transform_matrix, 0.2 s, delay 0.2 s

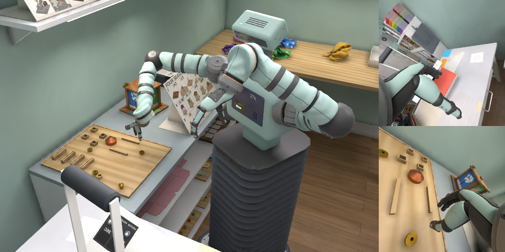R 396 -379 79, -1 -1 -100, -21 -98 1, 35, tips 12 16 105, 20 63 105, 5 63 105. L 470 260 512, 0 0 -100, -100 0 0, 81, tips 13 10 103, 18 -89 104, 3 -90 105. Base. Camera 952 886 1036, -46 -69 -55, -83 55 0
right matrix: 0.977 -0.214 -0.008 0.396 -0.214 -0.977 -0.006 -0.379 -0.006 0.008 -1.000 0.079; gripper: 0.035; thumb: 0.012 0.016 0.105; index: 0.020 0.063 0.105; middle: 0.005 0.063 0.105
left matrix: 0.000 -1.000 0.002 0.470 -1.000 0.000 -0.001 0.260 0.001 -0.002 -1.000 0.512; gripper: 0.081; thumb: 0.013 0.010 0.103; index: 0.018 -0.089 0.104; middle: 0.003 -0.090 0.105
base: 0.000 0.000 0.000

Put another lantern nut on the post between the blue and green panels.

right matrix: 0.982 -0.188 -0.001 0.410 -0.188 -0.982 0.003 -0.330 -0.002 -0.003 -1.000 0.051
left matrix: 0.000 -1.000 0.003 0.470 -1.000 0.000 -0.002 0.261 0.002 -0.003 -1.000 0.512
